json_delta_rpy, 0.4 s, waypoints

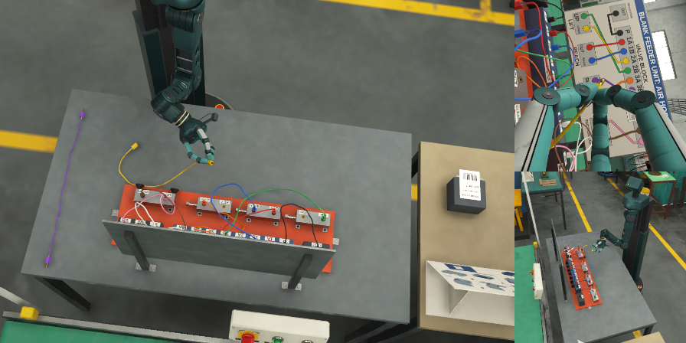R 481 -100 212, 99 7 7, -1 -64 77, 0, tips 0 -12 151, 0 0 145, -11 6 152. Base. Camera 1190 -378 1927, -32 22 -92, 43 90 6

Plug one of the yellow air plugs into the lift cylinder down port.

{"arm": {"position": {"x": 26.5, "y": 40.7, "z": 0.4}, "rotation": {"roll": -15.8, "pitch": -5.4, "yaw": 7.2}, "grip": 0.10, "thumb": {"thumb_x": 1.0, "thumb_y": 20.0, "thumb_z": -11.0}, "index": {"index_x": -15.0, "index_y": -9.0, "index_z": -12.9}, "middle": {"middle_x": 28.0, "middle_y": -19.0, "middle_z": -24.0}}}
